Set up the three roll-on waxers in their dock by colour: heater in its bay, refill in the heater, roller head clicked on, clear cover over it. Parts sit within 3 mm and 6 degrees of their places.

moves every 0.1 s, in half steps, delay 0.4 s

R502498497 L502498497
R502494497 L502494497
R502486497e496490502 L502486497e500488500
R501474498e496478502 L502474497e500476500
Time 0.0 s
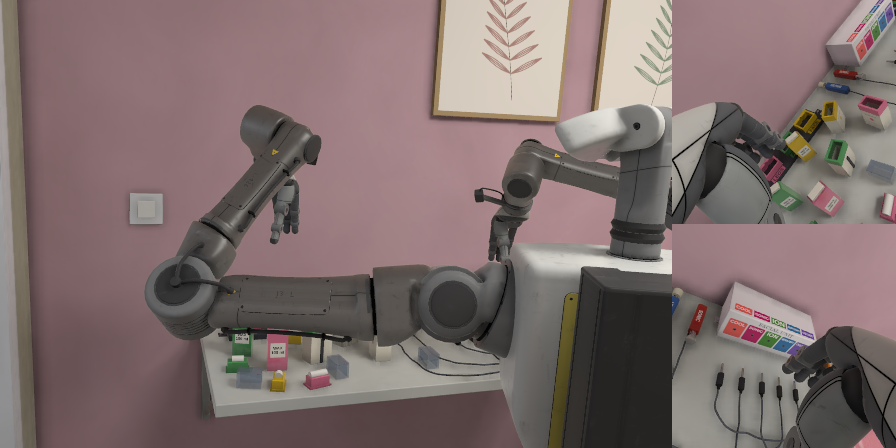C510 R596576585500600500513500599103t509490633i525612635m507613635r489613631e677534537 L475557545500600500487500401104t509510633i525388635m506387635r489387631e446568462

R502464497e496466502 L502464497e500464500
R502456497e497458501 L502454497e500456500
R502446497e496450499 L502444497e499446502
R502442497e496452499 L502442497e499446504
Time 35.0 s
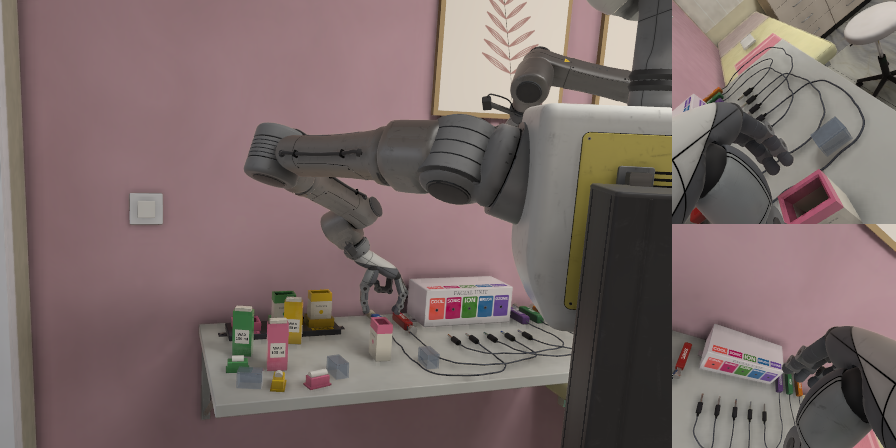C510 R596527585500600500513500599103t509490633i525612635m507613635r489613631e677485537 L531610596500600500403500477057t513486634i526413636m507412636r489457571e472517524

L502528497t500498500i500502500m500502500
L502538497t501495500i500505500m500506500
L502538497i500505500
L502532497t501496500i500506500m500506500
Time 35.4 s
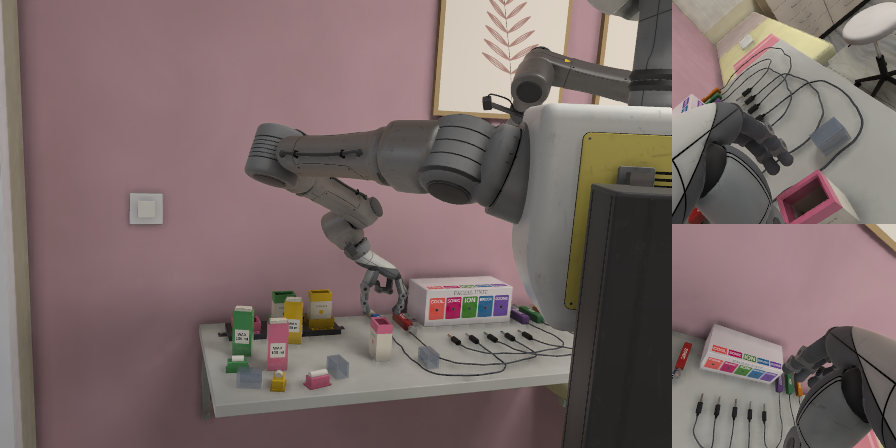C510 R596527585500600500513500599103t509490633i525612635m507613635r489613631e677485537 L532611595500600500403500478057t513486634i526413636m507412636r489457571e472517524

L502522497502498501500t501496500i500506500m500506500
Lt501496500i500507500m500506500
L502500497t501496500i500507499m500506499
Lt501496500i500507499m500501499
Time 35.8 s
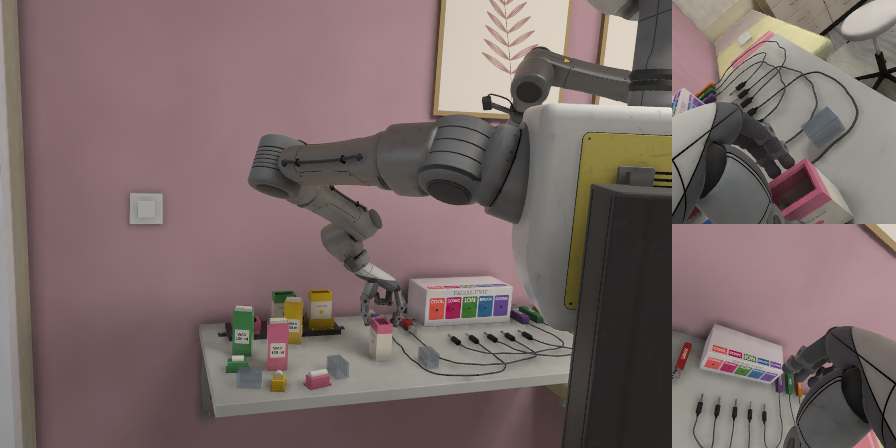C510 R596527585500600500513500599103t509490633i525612635m507613635r489613631e677485537 L532619595500600499403500478048t513482634i526418636m507418636r489457571e474522525

Lt501496500i500501500m500499500
Lt500493499i499503499m500504499r500500499
Lt501485497i499508498m500509498r500500497
Lt502478494i498513496m499512496
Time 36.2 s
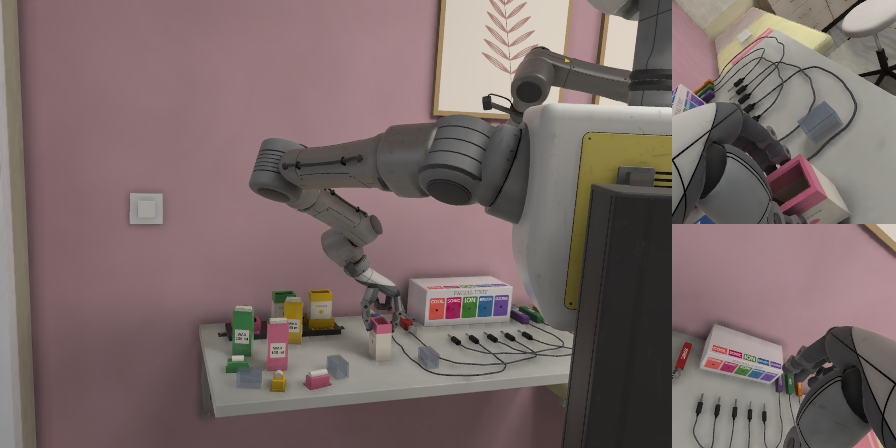C510 R596527585500600500513500599103t509490633i525612635m507613635r489613631e677485537 L532621595500600500403500477036t514478634i526426635m507425635r489457571e474524525

Lt501479495r500500497
L502494497t502478494i498513497m499511496r500500497
L502480497500498500500t502478494m500511497r500500497e502488504
L503460499500494500500t501478494r500499497e497474501
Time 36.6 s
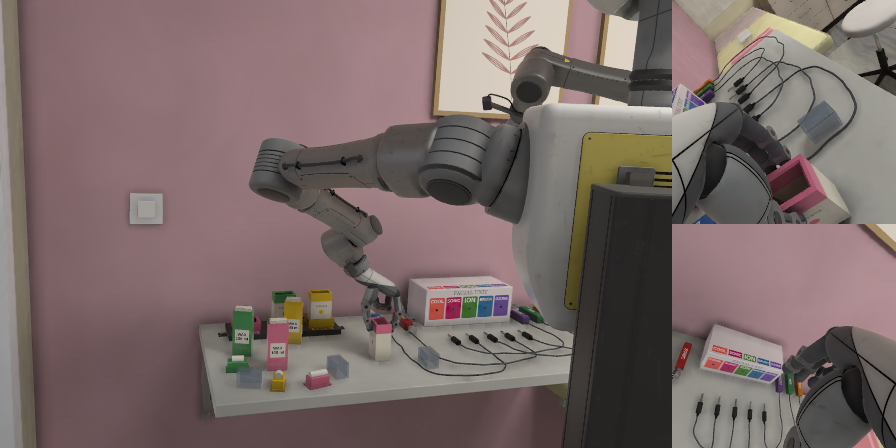C510 R596527585500600500513500599103t509490633i525612635m507613635r489613631e677485537 L532621595500600500403500477033t514476634i526426635m507426635r489457569e474524525

L503434499500484500500t501478494r500499497e487452491
L501412498500474500500t501478494r500499497e479434484
L491394499500466500500t501478494r500499497e478420476
L481390504500462500500t501478494
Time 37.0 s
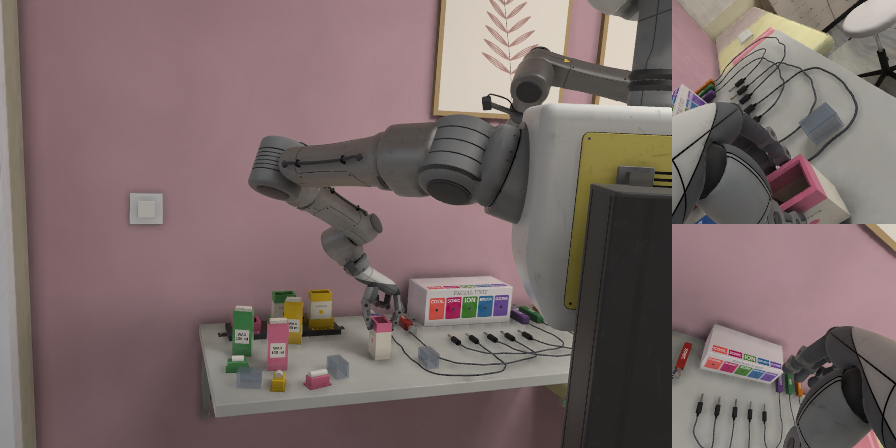C510 R596527585500600500513500599103t509490633i525612635m507613635r489613631e677485537 L532619595500600500403500476032t514475634i525427635m507426635r489457565e474523525

L458400513500460500500t501478494r500499499
L436416520500460500500t501478494r500498499
L416440528500458500500t501478494
L403460534500458500500t501478494
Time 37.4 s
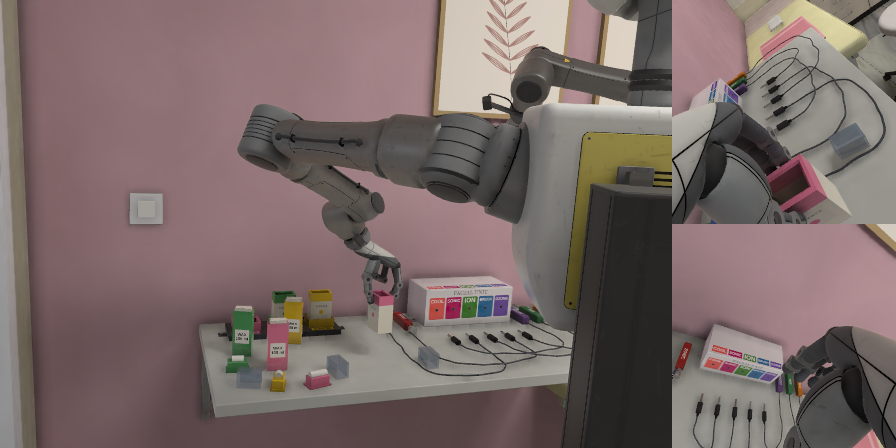C510 R596527585500600500513500599103t509490633i525612635m507613635r489613631e677485537 L530601596500600500410500457032t514475634i525427635m507426635r489455561e470509521

L397478535500460500500t501478494e491492484
L396486534500460500500t501478494e496494492
L397490535499460502500t501478494e502496501
L397490535501460503500t501478494
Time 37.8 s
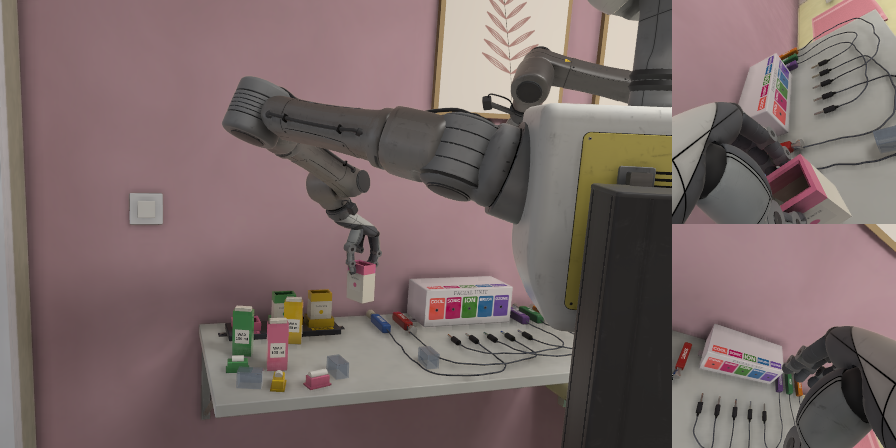C510 R596527585500600500513500599103t509490633i525612635m507613635r489613631e677485537 L515586601500600500427500432032t514475634i525427635m507426635r489453560e464498513

L395488536502460501500t500478494
L393488535502460501500t500478494
L395490536501460503500t500478494
L396492537501460503500t500478494i499512497
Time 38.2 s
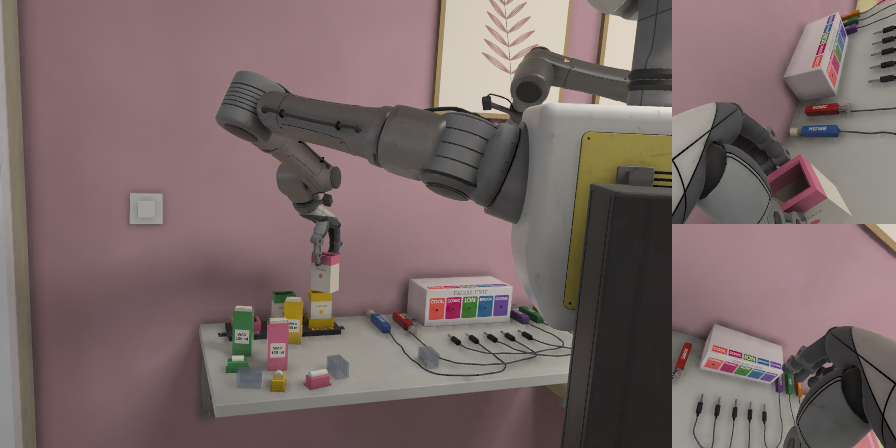C510 R596528585500600500513500599103t509490633i525612635m507613635r489613631e677485537 L493584609501600499449499414032t514475634i525427635m507426635r489453560e463496509

L397500535501460503500t500478494e519522537
L400512535501460503500t500478494e526528544
L411538530501460503500t500478494e531542547
L427564523501460503500t500478494e533560551
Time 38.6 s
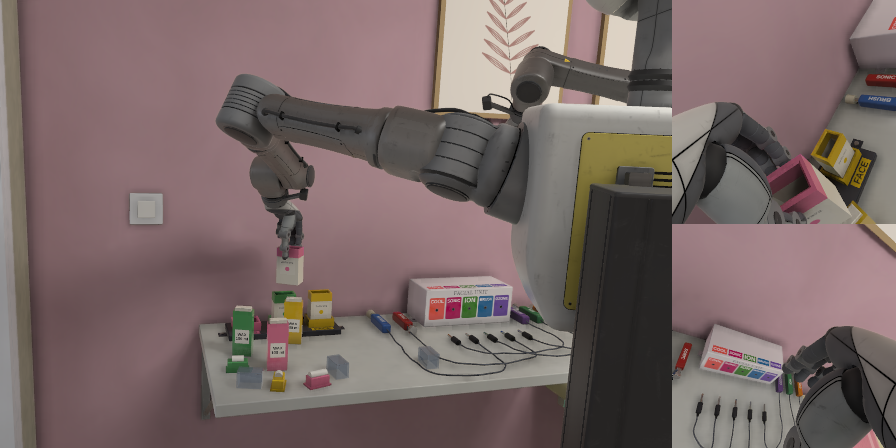C510 R596527585500600500513500599103t509490633i525612635m507613635r489613631e677485537 L470582616501600499476499403032t514475634i525427635m507426635r489453560e463497510

Re493504503 L451582516501462503500t500478494e536560550
L476584508502466504500t500478494e537552546
L494568501502474504500t500478494
L504544498502484501500t500478494
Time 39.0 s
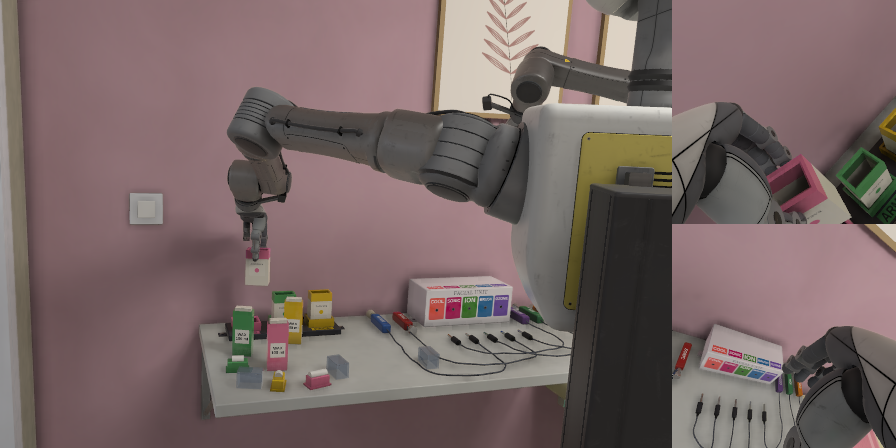C510 R596528585500600500513500599103t509490633i525612635m507613635r489613631e678485537 L450588623501600499505499400032t514475634i526427636m507426635r489453560e466502516

L506522494502492501500t500478494
Lt500478494
Lt500478494
Lt500478494
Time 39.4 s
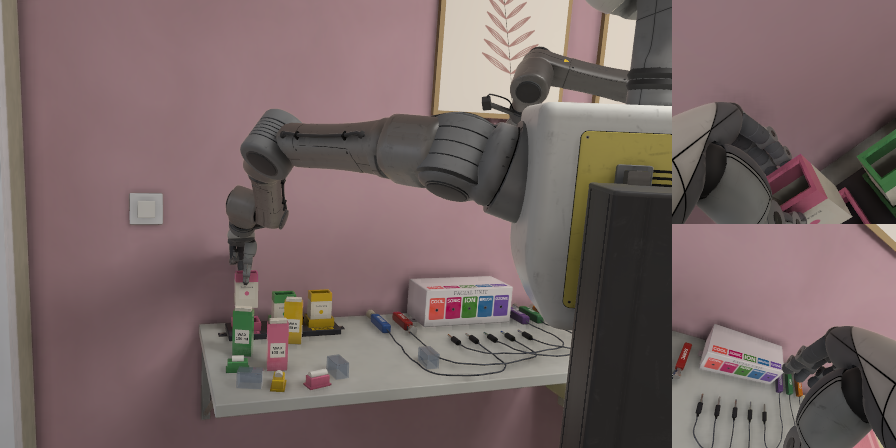C510 R596528585500600500513500599103t509490633i525612635m507613635r489613631e678485537 L444603626501600499526499404032t514475634i526427636m507426635r489453560e472511524

Lt500478494
Lt500478494
L507494493t500478494
Lt500478494
L506494492t500478494
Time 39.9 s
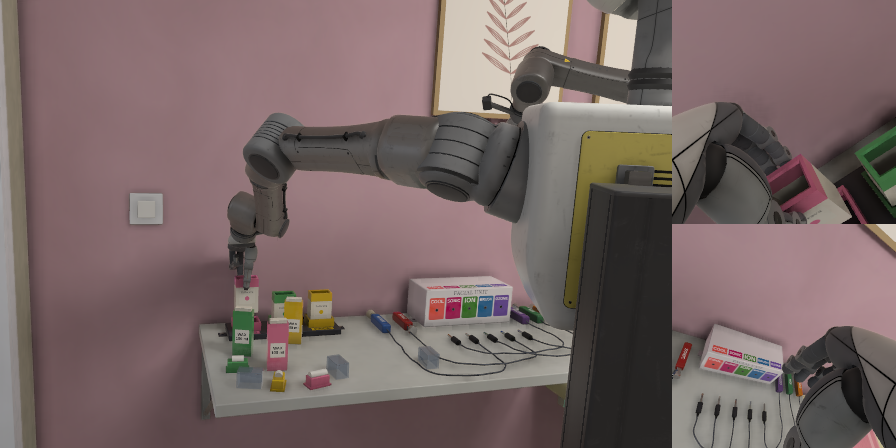C510 R596527585500600500513500599103t509490633i525612635m507613635r489613631e678485537 L444606626501600500528500404032t514475634i526427636m507426635r489453560e473513525

Lt500478494m499511496
Lt499478494
Lt499478494
L506502494500498500500t499478494m500511496
L506518492499496502500t499478494
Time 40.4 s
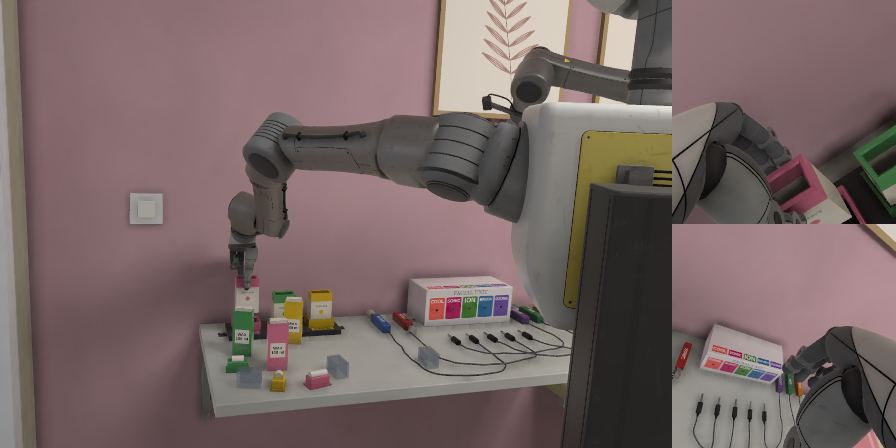C510 R596527585500600500513500599103t509490633i525612635m507613635r489613631e678485537 L445606625500600500528500404032t514475634i526427636m507426635r489453560e473513525

L506530492499496502500t499478494
L506528492t499478494
L504520493t499478494
L504520493502498501500t499478494
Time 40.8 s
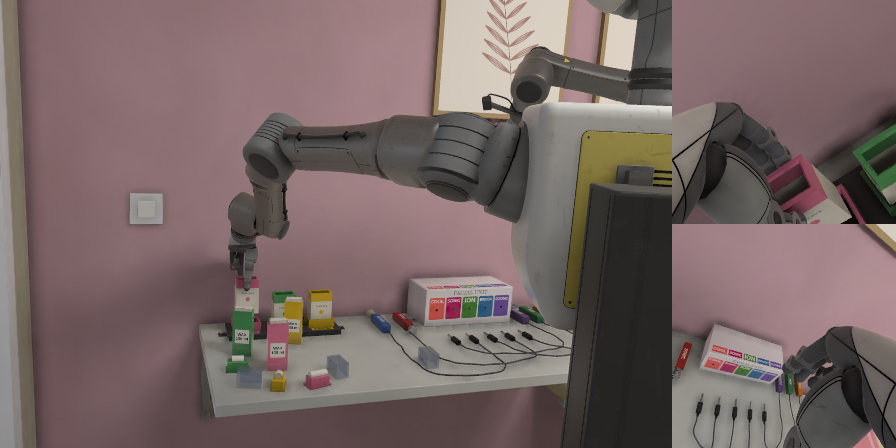C510 R596527585500600500513500599103t509490633i525612635m507613635r489613631e678485537 L445607625501600500529499404032t514475634i526427636m507426635r489453560e473513525

L506522494t499478494
L506516494t499478494
L504510493t499478494
Lt499478494
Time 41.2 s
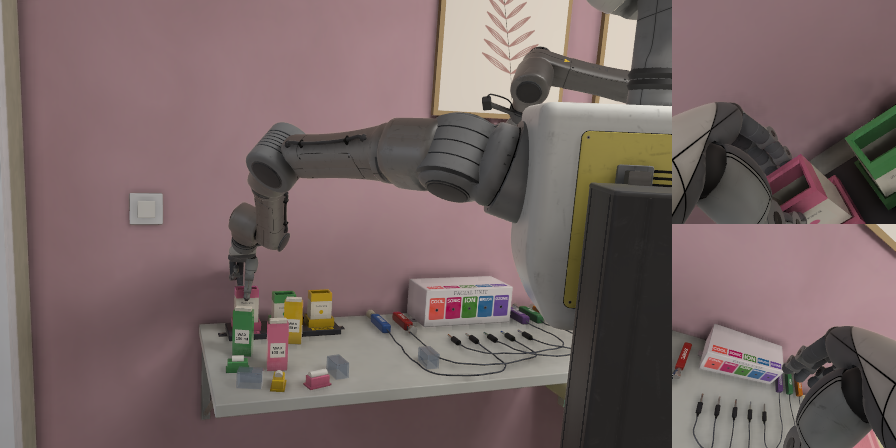C510 R596528585500600500513500599103t509490633i525612635m507613635r489613631e678485537 L445613625500600499530499405032t514475634i526427636m507426635r489453560e474517526

Lt499478494
Lt499478494
Lt499478494
Lt499487497i499507498m500506498
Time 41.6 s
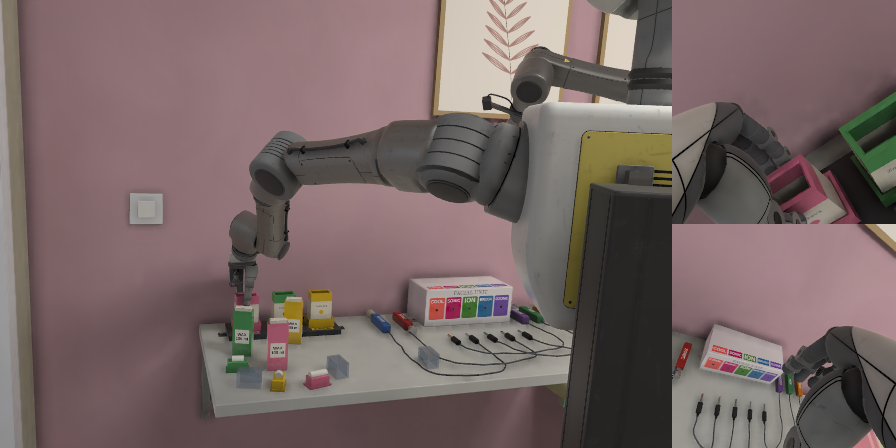C510 R596527585500600500513500599103t509490633i525612635m507613635r489613631e678485537 L445617625500600500531500405032t514476634i526427636m507427635r489453560e476521527

L506494494t500499500i500501500m500501500
Lt500501500i500499500m500499500
hold
L504488493i500499500m500499500
L504478493t500501500i500499500m500499500
L507464493500502500500t499504500i500495500m500496500
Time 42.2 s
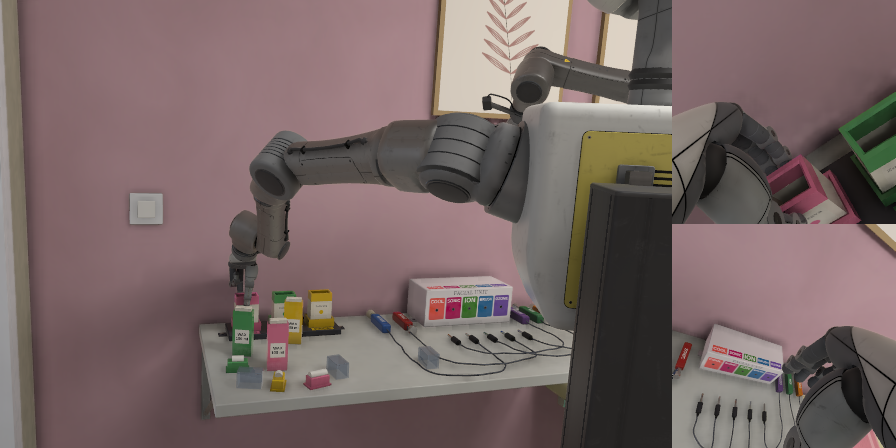C510 R596528585500600500513500599103t509490633i525612635m507613635r489613631e677485537 L445617625500600499531499405035t514477634i526426636m507426636r489453560e476521527

L516450491500506500500t499508500i500491500m500491500r500502505e492464494
L532444485500512500500t500502500i500496500m500497500e486450488
L559448472500520500500t500499500m500499500r500501506
L583456462500528500500t501496500r500501505
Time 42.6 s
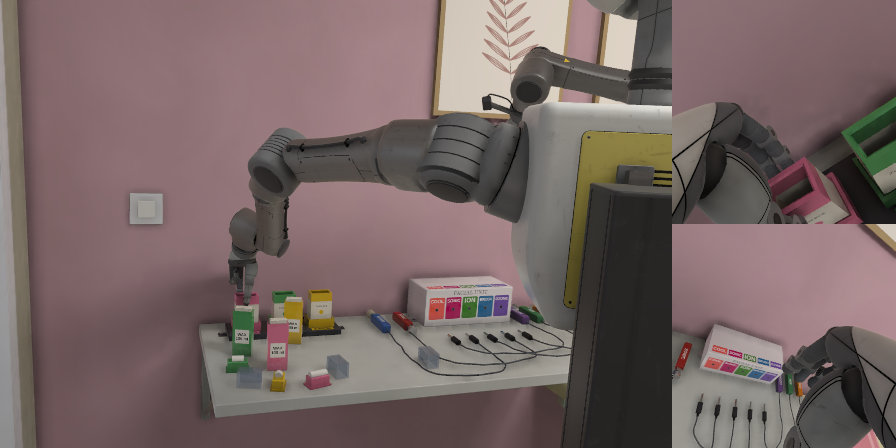C510 R596527585500600500513500599103t509490633i525612635m507613635r489613631e678485537 L445615625500600499531499405038t514479634i526425636m507424636r489453560e475520527

L599468455501532498500r500501505
L600478454499530497500r500501504
L594490457499526497500r500501502
L577500467499518497500
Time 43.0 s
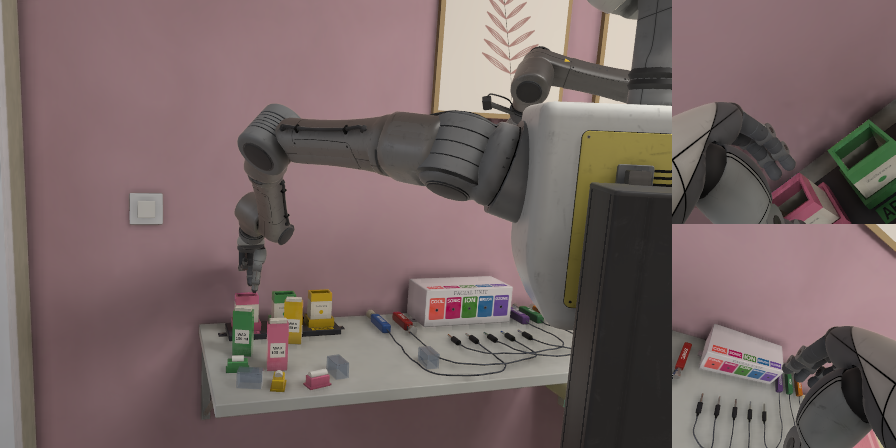C510 R596527585500600500513500599103t509490633i525612635m507613635r489613631e678485537 L453605622499600499521500402046t513482634i526419636m507419636r489455566e471509523

L552510477
L530514484498504499500
hold
L506502494
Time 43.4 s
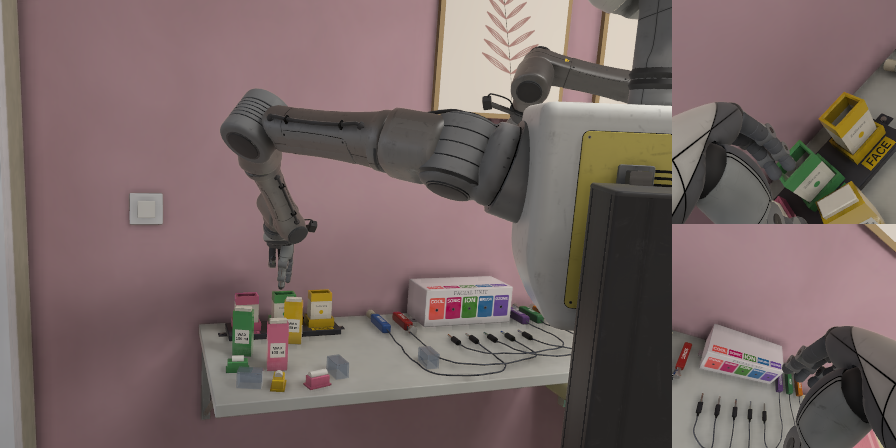C510 R596527584500600500513500599103t509490633i525612635m507613635r489613631e677485537 L472601614499600500501500400044t514480634i526419636m507419636r489456571e464503514

hold
hold
hold
hold
